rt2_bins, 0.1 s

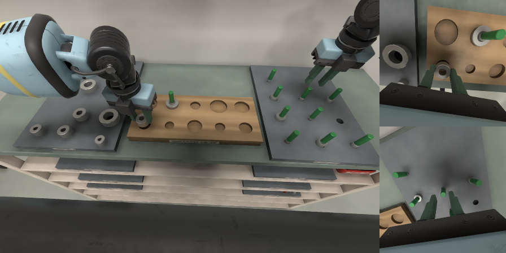R 602 -371 101, 10 -1 -99, -13 -99 0, 30. L 465 157 60, 6 -1 -100, -12 -99 1, 36. Base. Head 3 56. Camera 185 3 439, 56 2 -83, 4 -100 0

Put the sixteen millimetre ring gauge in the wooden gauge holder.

0 128 128 128 128 128 128 185 128 128 128 128 128 128 194 128 128 128 128 128
